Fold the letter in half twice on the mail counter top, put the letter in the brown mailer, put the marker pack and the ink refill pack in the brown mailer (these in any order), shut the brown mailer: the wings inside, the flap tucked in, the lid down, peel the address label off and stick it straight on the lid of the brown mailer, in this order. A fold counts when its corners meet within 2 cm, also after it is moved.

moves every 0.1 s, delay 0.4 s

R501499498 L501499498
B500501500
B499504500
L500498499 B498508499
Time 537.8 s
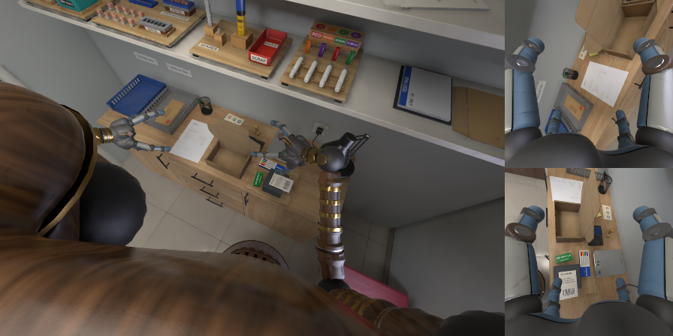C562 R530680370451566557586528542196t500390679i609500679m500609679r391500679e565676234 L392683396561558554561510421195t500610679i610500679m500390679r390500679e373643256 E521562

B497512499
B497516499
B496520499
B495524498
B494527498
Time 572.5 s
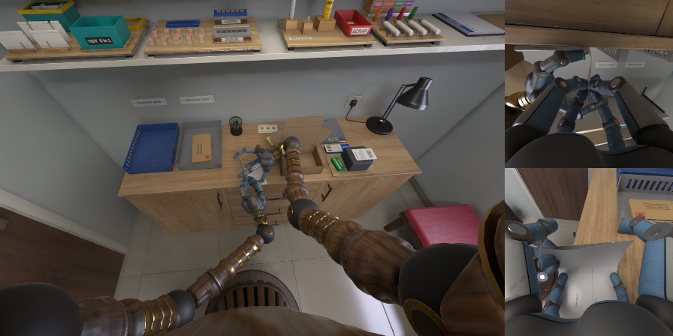C555 R493718402416550480519561577150t500415678i584500679m500584679r416500679e546657315 L499716384472501596432571480005t500513678i513499679m501488678r487501678e448677250 E495555

Rm494508499
R501500499501500498500t500504501i498500500m497501500r500503500 L500500499500500500500
R506491500503500489500t500509501i492500500m499493500r507501500
R511480501505500480500t500512500i488500500m500489500r511500500
R509472501506499475500m501489500r511499500
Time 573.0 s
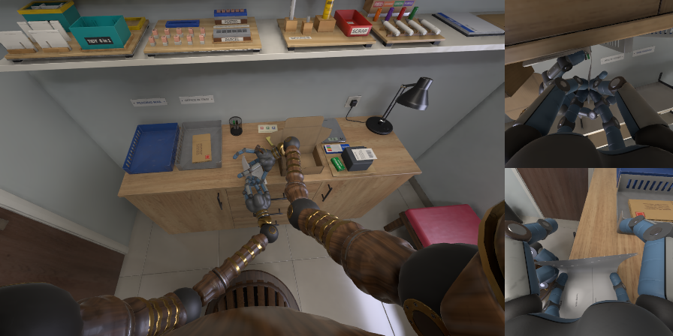C555 R493718402416550480518561577150t500415678i584500679m500584679r416500679e546657315 L502716385472499596421558478005t500513678i513499679m501488678r487501678e452677251 E495555

R502472499507499471500t500498500i497500500m501498500r503499500e486501493
R494473499507500469500t500492500i499500500m501499500r501499500 L500499499498502504500
R487474500508500467500t500498500i499500500m501498500r502500500 L501501501494506515500
R485478502507500472500t500503500m500497500 L502503502490510524500
R490488501503500485500t500505500r502500500 L502505502488512527500
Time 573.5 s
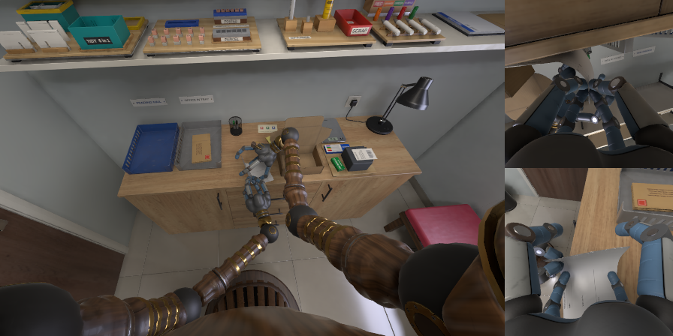C555 R497712402431571484533550580130t500426679i574500679m499575679r425501679e544660309 L502716385472499596421558478005t500513678i513499679m501488678r487501678e451677250 E495555

R497496500501499495500t500501500m500499500 L501506502487512527500
Rt500503500i494500500m500494500r506500500 L501507501486511526500
Rt500501500i499500500m500499500r501500500 L501507501485510526500
Rt500502500i497500500m500498500r503500500 L499508501485508526500
Ri502500500m500502500r498500500 L498510501485507526500
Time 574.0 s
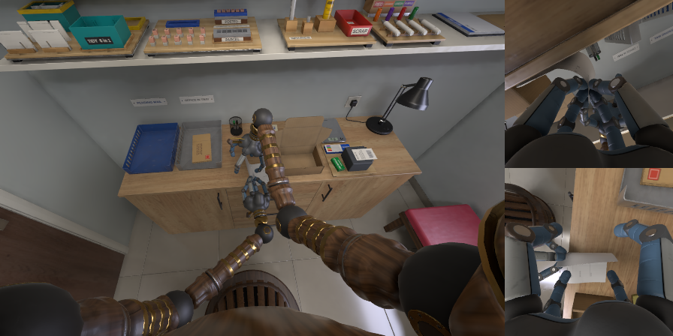C555 R495702404472596494550520584130t500424679i573500679m500573679r427500679e536659309 L503718386482504598407533482005t500513678i513499679m501488678r487501678e445677248 E495555

Rm500502500r498500500 L498513501485505527500
Rt500501500 L499512501487503524500
L501507500493501514500
hold
L500499499499500501500
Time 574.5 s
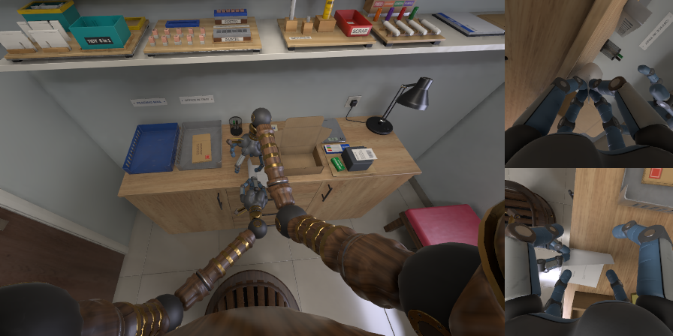C555 R495702404474596494550519585124t500427679i570500679m500570679r430500679e536659309 L504724387493528596403476500005t500513678i513499679m501488678r487501678e439677246 E495555

hold
L499499499
hold
hold
R522506500499503506500 L499499499
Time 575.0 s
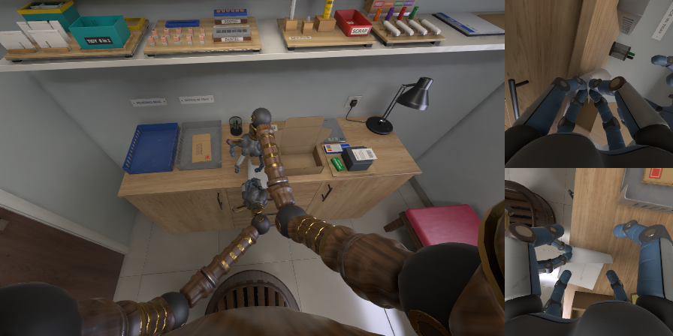C555 R495702404474596494550519585125t500428679i572500679m500572679r428500679e536658309 L503728387488537592411455506005t500513678i513499679m501488678r487501678e443677248 E495555

R544514501498505511500 L498499499
R553519501497505513500 L498500498
R550521501497504513500 L498500498
R536530501498503513500 L497500499
R521538500498502512500 L497499499
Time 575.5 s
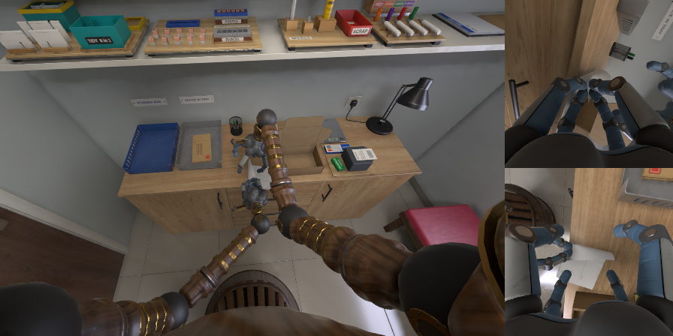C555 R501704404468595493551523583125t500428679i572500679m500572679r428500679e538659308 L503727387488537592411455506005t500513678i513499679m501488678r487501678e443677248 E495555

R510535499499501507500
R503524499500500503500
R496511499500499502500 L498499499500501499500
R491502500500499504500 L497498500500503499500
R484501502499498507500m499503500 L495498502500505498500e488500500
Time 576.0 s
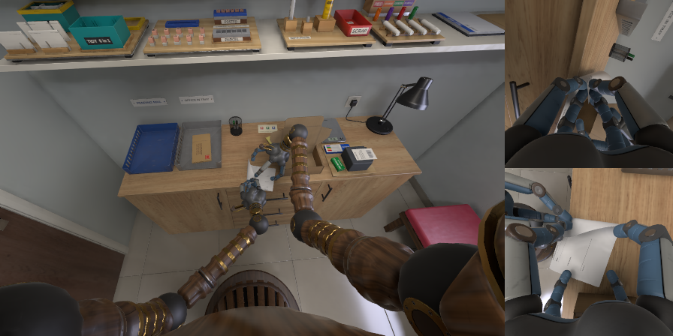C555 R519720405447584491548539579125t500428679i572500679m500572679r428500679e548663306 L501727387488537592411455506005t500513678i513499679m501488678r487501678e441677247 E495555

R479501503498497509500 L493498503499506498500e485500500
R475501503498496509500m499504501r498502501 L493498503498506498500
R473501503499496507500m499505501r497503501 L494497503499506497500
R470501502499496505500t500495500 L495497502499507497500
R469502502500496503500m499506501r497504501 L494497502499507498500
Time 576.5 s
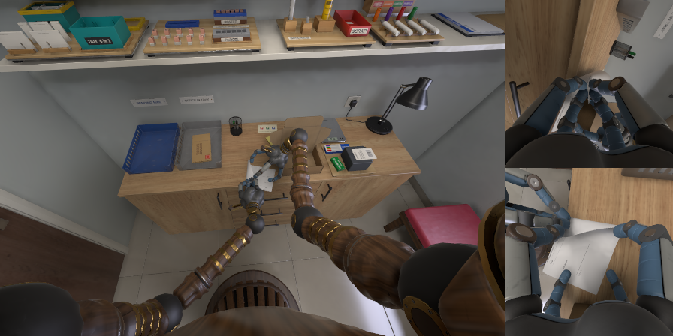C555 R516724406441580490544542579122t500428679i572500679m501570678r429498678e549661309 L500727388492537592411456510005t500513678i513499679m501488678r487501678e438677247 E495555

R469502502500495503500t500499500 L493497502499506498500
R469502502500495503500t500501500m499507501r497504500 L494497502499506498500
R469502503499496503500r497505500 L494498502498506498500
R471502502499496503500m498507501 L493498502498506498500
R481502500 L496497501500504498500
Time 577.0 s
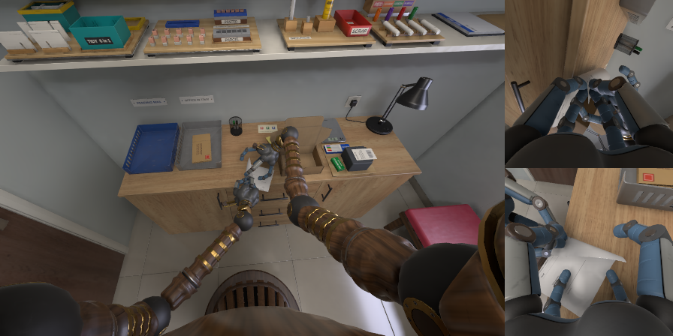C555 R501723409435574483533548581124t500427679i572500679m501570679r429498679e546656317 L497726389506540591411461523005t500513678i513499679m501488678r488501678e430677245 E495555

R492503498500499502500 L499499500
Rm498507501
hold
Rm498507500
hold
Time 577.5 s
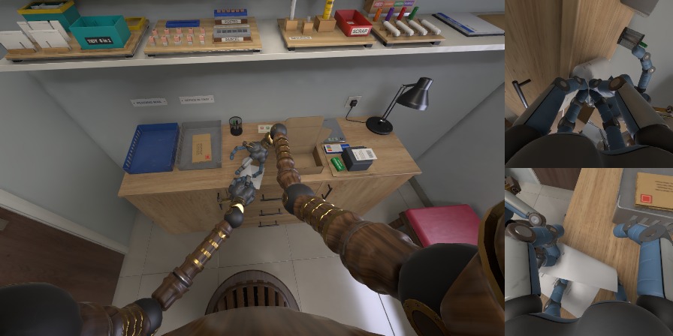C555 R490722411434572478526549583124t500428679i572500679m500571679r428500679e542649324 L495725390515541590412465531005t500513678i513499679m501488678r488501678e425676244 E495555

Rm498508500
Rr497504501
L501501500498501504500
L503503501495504510500
L506505501493506514500
L506506501492506515500
R499503497r496503501 L506506500492505514500
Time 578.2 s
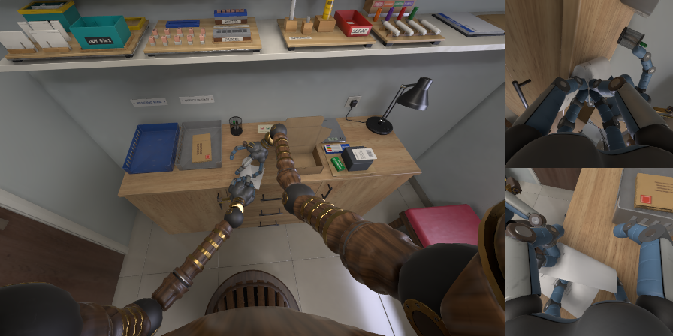C555 R489722411434572478526549583124t500428679i572500679m500572679r428500678e542649324 L495725391515542590412464532005t500513678i513499679m501488678r488501678e424676244 E495555

R499501497m498508501 L505505499494505513500
R501499498500500501500 L503504499496504509500
R504496498500502501500m498508500
R507495499500506500500 L500502499499500501500
R511496501500510500500m498504500r498500500
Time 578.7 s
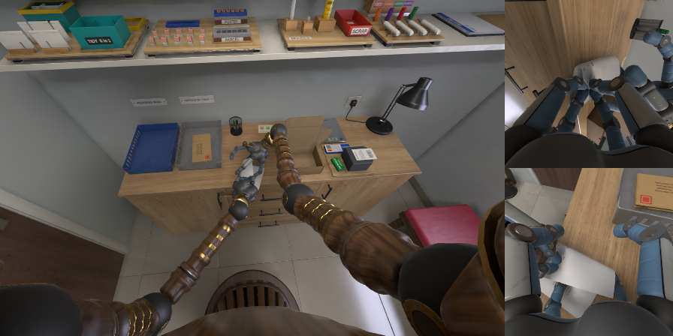C555 R489722411434572478526549583125t500428679i572500679m500572679r429500679e542649324 L498729391511556582427448545005t500513678i513499679m501488678r488501678e430677248 E495555

R513495502500513499500m499500500r502498499
R514494501500514499500m501495500r503497499 L499502500500499499500
R516490500500515498500m502493500 L497502503500497499500
R518485499501516496500 L494502506500494500500
R516484499501515495500 L492502509500493500500
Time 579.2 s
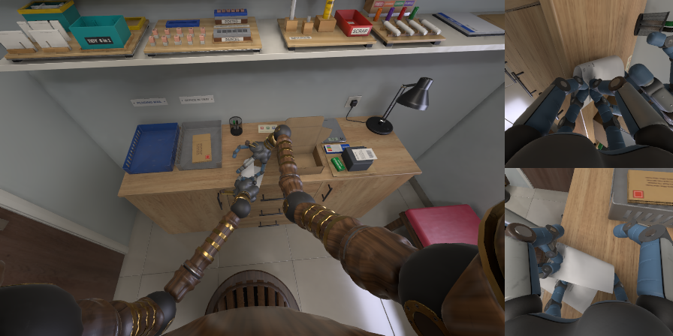C555 R493720411432572484533549581132t500428679i572500679m498579679r425503680e543653319 L498729391509559580432445549005t500513678i513500679m501488678r488501678e433677248 E495555

R511488499500511497500 L491502510501492500500
R507494500500506498500 L490502510501492499500
R503497500 L491502510500492499500
R500499499500500500500 L492502508500494500500
hold
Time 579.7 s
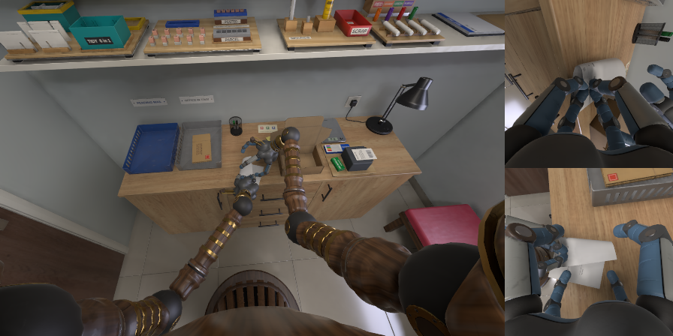C555 R502714412435576505559545567126t500428679i572500679m500573679r428500679e544663305 L496729394503559580428445543005t500513678i513499679m501488678r488501678e437677250 E495555

hold
R499499499
hold
hold
hold
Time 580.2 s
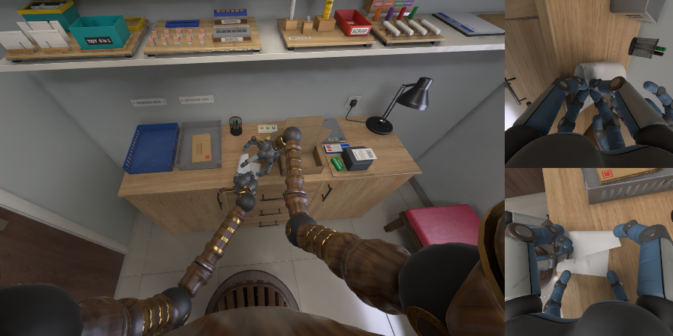C555 R503713412436577507562545564126t500428679i572500679m500573679r428500679e544664303 L493729397496560580425445537005t500513678i512499679m501488678r488501678e444677251 E495555

R499499499
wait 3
R499513498501506507500
R499526496502511512500
R500524496501509510500
R501514498501504505500 L497501500
R500506499501501502500 L497497500
R500503499 L498493499
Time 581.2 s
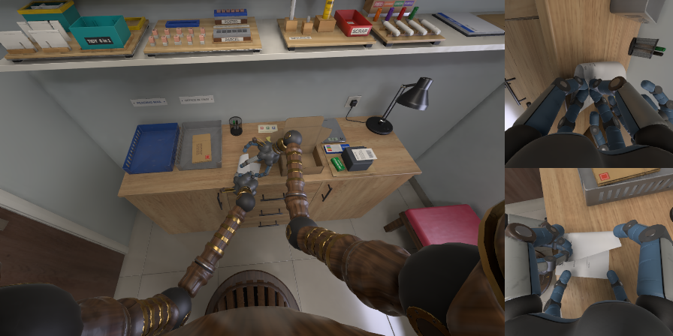C555 R503715412434574510562547563126t500428679i572500679m500573679r428500679e545665301 L493729397496560580425445536005t500513678i512499679m501488678r488501678e444677251 E495555

Rm499501500 L505493495501506499500
L511495491501513500500
L514498490500516500500
Rm498502500r499502501 L514500490500516500500
Rm498502500 L512502491501513499500
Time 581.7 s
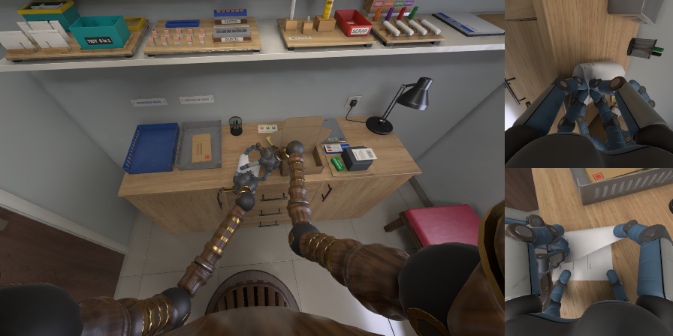C555 R503722412428567516562552558124t500428679i572500679m501571679r428499679e547667296 L493728397497559580425446537005t500513678i513499679m501488678r488501678e444677251 E495555

Rr499503501 L508505494500509499500e488500501
Rm498503500 L504507497e495500502
Rr498503500 L501507498500502500500
Rm497503500 L500505499
L500504499500500500500
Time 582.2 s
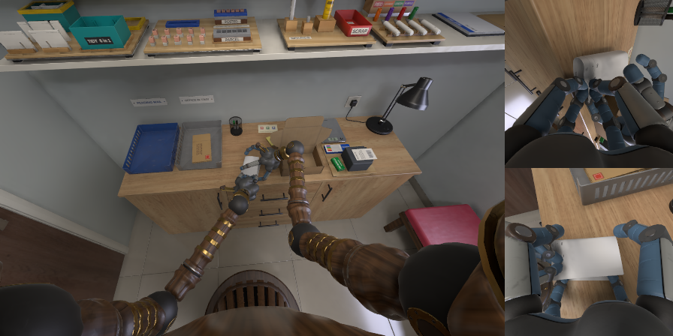C555 R503722412428568516562552558124t500428679i572500679m501571679r429499679e547667297 L501728392517559579437445555005t500513678i513499679m501488678r488501678e434677249 E495555

hold
Rr498503500
R501501499
R502499498500500498500r497503500
R505496498499500494500
R509492497497500489500m498502500
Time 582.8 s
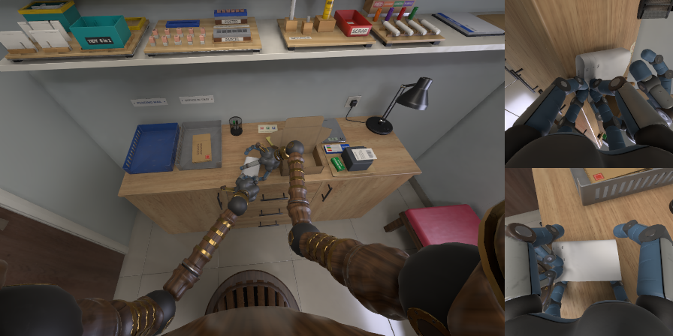C555 R503722412428567516562552559125t500428679i572500679m501572679r428499679e547667297 L502729392519559578438445556006t500513679i512500679m501488678r488502678e433677250 E495555

R511489497496500484500m501500500r499500500
R509491497495500477500m502499500r501498500
R506494497494499471500r502498500
R503497498493499467500
R501501500492500465500m500499500r501499500
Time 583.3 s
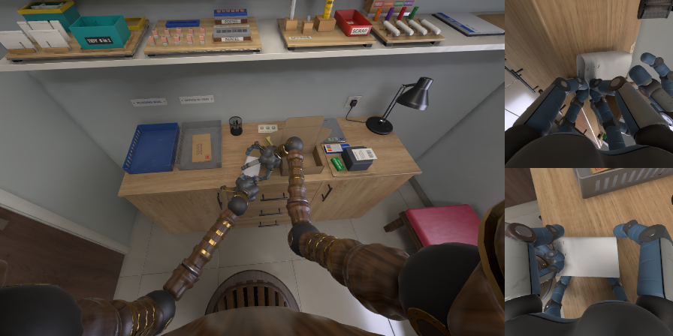C555 R506720411437576514568546557127t500428679i572500679m498574679r426502679e546667297 L502729392519559578438445557006t500513679i512500679m501488678r488502678e432677249 E495555

R497506501494501471500m500499500
R494510501496500480500
R492512501497500486500
R490511502498500489500 L500504499
R489511501499500491500
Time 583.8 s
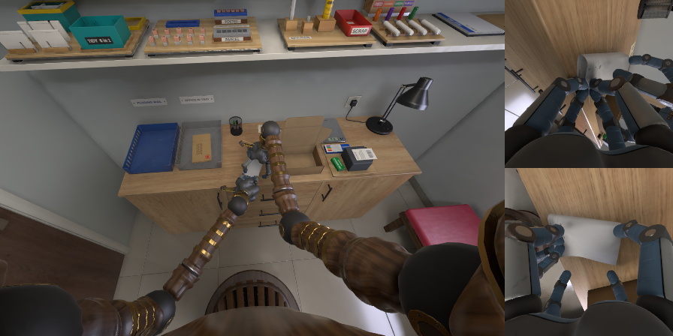C555 R510720410486599503584510554126t500428679i572500679m500573679r427500679e539662305 L502729392519559578438445557006t500513679i512500679m501488678r488502678e433677249 E495555

R489511501499499494500
R491509501500500497500
R495507501500500498500
R497504500
R497504500t500499501
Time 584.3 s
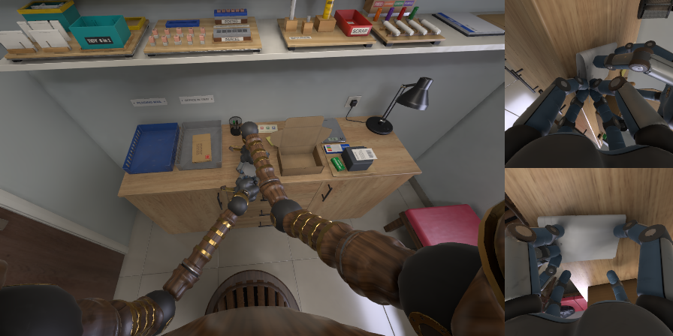C555 R506727411509600498584493553125t500428679i572500679m500573679r427500679e532655313 L502729392519559578438445557006t500513679i512500679m501488678r488502678e433677249 E495555

R498504500t500498501i502498500
R499504500500501499500i503497500
Rt500497500i504496500
Rt500497500i504495501
Rt500496500
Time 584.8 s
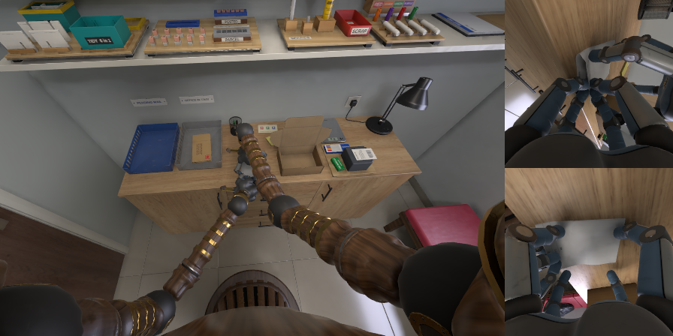C555 R504729412511599497583492554124t500430679i570503678m500573679r427500679e529652316 L501730392519559578438445556007t500514679i511500678m500488678r488503678e433677250 E495555

Ri505495501
Ri505495501 Li498500498r503497498
L500502499t500502500i505500500m500496500r496497500
Ri506495501 L500501498t500514500i517500501m500483501r484497501
L499500498t500521500i526499501m500475501r476498501
Ri507496501 L498500498t500519499i528498502m500475502
L496501495i529496504m501476503r485500501
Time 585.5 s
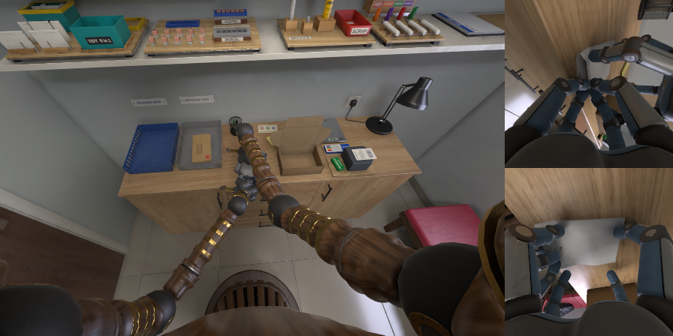C555 R504729412512599497583492555125t500428679i570501678m500573679r427500679e529652316 L501730393519559578438445556007t500515679i511500678m500488678r487503678e433677250 E495555

Ri501500501m500499500r502497500 L496501491500498500500t500504500i530496506m502478504r485500502
Rt500504500i495501500m500495500r506498500 L495502482500496500500i529494506m503480504r486500502
Ri495502500 L494502474500494499500i526493505m504484504r488499502
Rt500504500i494501500m500495500r505499500 L495502466501492495500i523492506m501498501r494499501
Rt500504500 L497501462503490490500i509496503m500507500r503500500
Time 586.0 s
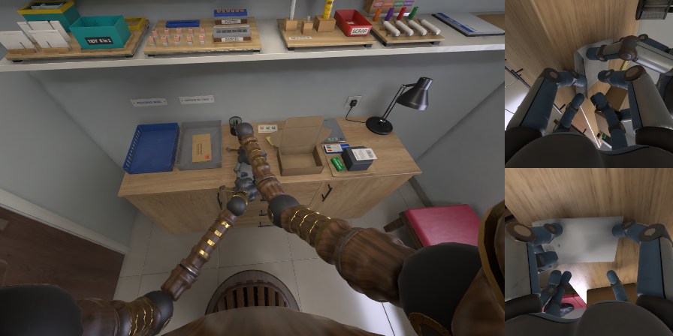C555 R503729412511599497584492554129t500425679i571498679m500573679r426502679e529652316 L501728391519559579438445556049t500537679i525504674m497469676r469501677e431677249 E495555

L502503461505489485500i490501500m499510499r505500500
L506505462506489483500i485503499r505500500
Ri497499500 L507507462506489482500i487503499
L508507462507489481500
L508507461507489481500
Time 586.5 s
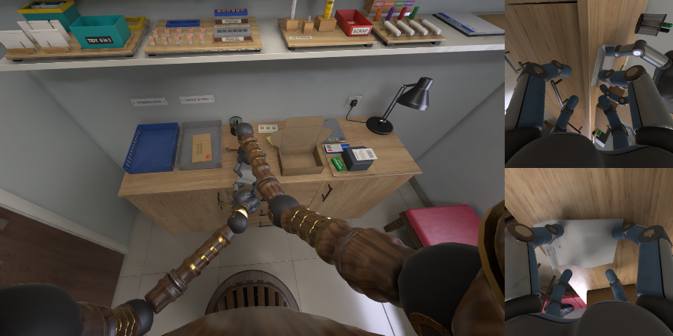C555 R503729412511599497584492554121t500427679i567501678m500567679r432500679e530652315 L499728375514555582426451545062t500538679i553497680m500457679r458500679e419675244 E495555

R502503496500499499500m500501500 L508506466507489480500
R501503493500496499500t500502500i498499500r499500500 L506505477506489477500
R500503490500493498500t500502500 L504504486506489474500
R499503488500492498500 L502503492507489472500
R499503486499491499500i497498500r501500500 L501502497507490471500
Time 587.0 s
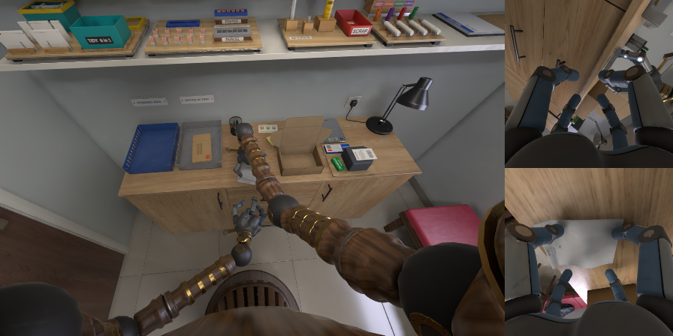C555 R503729412511599497584492554120t500427679i567501678m500567679r432500679e529652316 L502731356513541590407474525057t500538679i538500679m500462679r462500679e412673234 E495555

R499503485499489499500t500501500m500499500 L501501500507490470500
R499503485500488499500 L501501502507490469500
R499503484500488499500 L501501503507490468500
R499503486500490499500 L502501503508489467500
R500503491m500499500r501500500 L502500503508488465500
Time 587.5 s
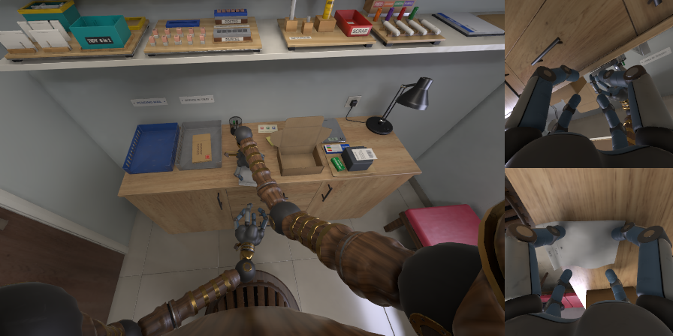C555 R502729408511599499576492565118t500430678i566502678m500567679r432500679e531656311 L503732349510523597404527503057t500538679i538500679m500462679r462500679e415674232 E495555

Ri498498501 L501500504508487462500
Rt500500501 L501501506508487460500
Ri498498500m500499500r501500500 L501500508508488459500
L501499512506489458500
Ri497498500 L500499516504491456500
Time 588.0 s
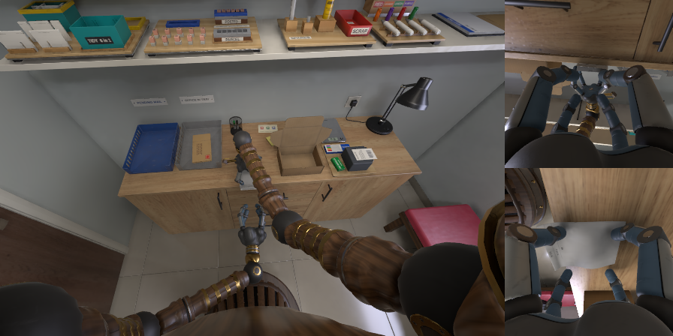C555 R501729403512599501565491576115t500432678i565502678m500567679r433500679e533660305 L503732351498506600440579494057t500538679i538500679m500462679r462500679e425676236 E495555

Rm500499500r501500500 L500499518504493456500
L499499518504493456500
L499498518503493456500
L499498517503494461500
Rt500501500 L500499509502497477500
